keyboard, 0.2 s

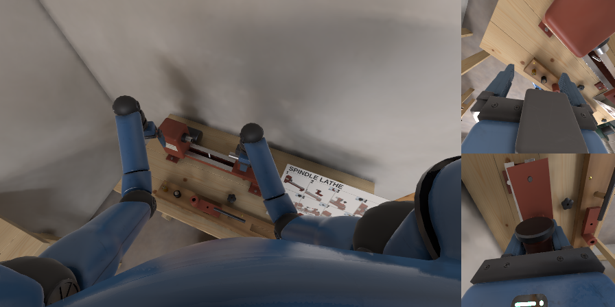R 64 749 383, -3 100 2, -33 1 -94, 46. L -336 689 442, 0 100 0, 99 0 14, 94. Base. Camera 1717, 0 87 50, 100 0 0

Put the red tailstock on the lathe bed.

R> d4 f10 w22 k1 e2 l1 x10
